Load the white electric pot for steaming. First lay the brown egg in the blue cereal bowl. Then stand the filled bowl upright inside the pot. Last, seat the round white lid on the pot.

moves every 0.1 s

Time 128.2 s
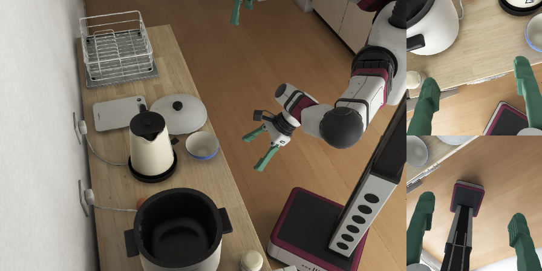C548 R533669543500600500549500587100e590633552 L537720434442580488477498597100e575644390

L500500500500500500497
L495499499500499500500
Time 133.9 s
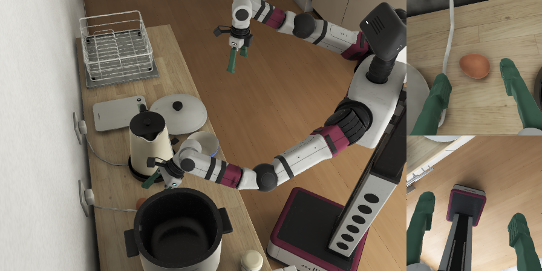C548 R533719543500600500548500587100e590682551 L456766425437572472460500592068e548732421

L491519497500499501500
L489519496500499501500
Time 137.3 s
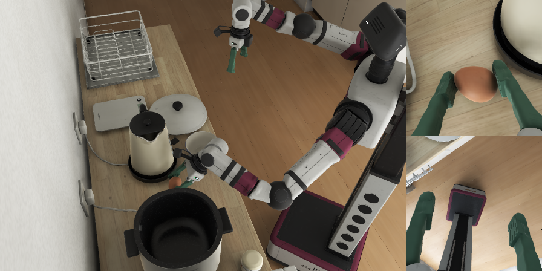C548 R534719543500600500548500587100e590683552 L477771442433574491487501599049e560739409

L534494530500514498500
L528486531501515497500
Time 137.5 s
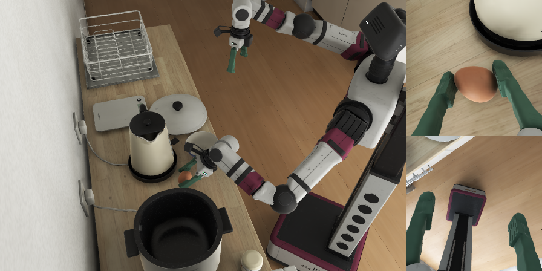C548 R534719543500600500549500587100e590683552 L485770448433574497497501600049e562739406

L520475529501513497500
L513468528500511498500
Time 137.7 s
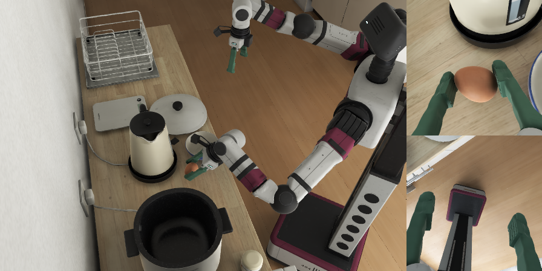C548 R534719543500600500548500587100e590683552 L490765455435576504507501600049e561737406

L511474533500510499500
L513485539500510499500
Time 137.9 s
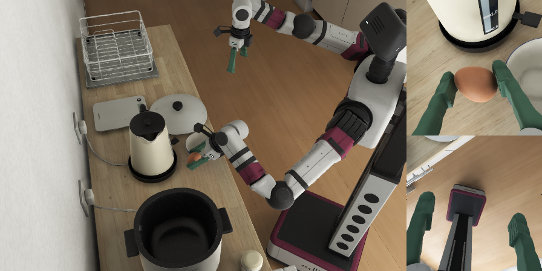C548 R534719543500600500548500587100e590683552 L492759461436576509515501599049e558736409

L514494542500509499500
L514500540500507499500
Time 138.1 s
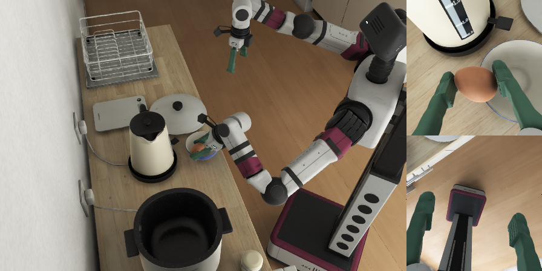C548 R533719543500600500548500587100e590683552 L495757471437577514522501598049e555739415

L511501532500506499500
L508501521501504499500
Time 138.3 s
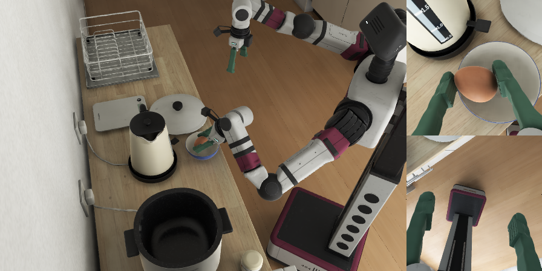C548 R533719544500600500549500587100e590683552 L498758478438577516527501596049e554744421

L504500510
L501500503500501500500
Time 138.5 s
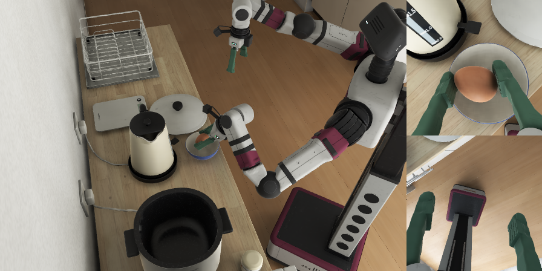C548 R533719544500600500549500587100e590683552 L499758481439577518528500596049e554745423

hold
hold
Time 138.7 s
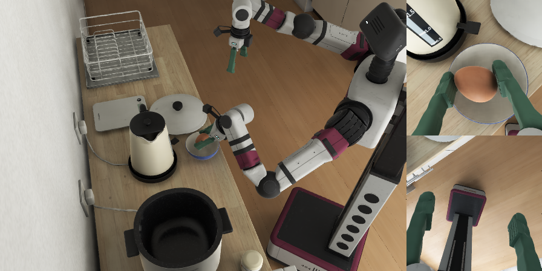C548 R533719543500600500548500587100e590683552 L499758481439577518528500596049e554745424

L502509502
L504519505
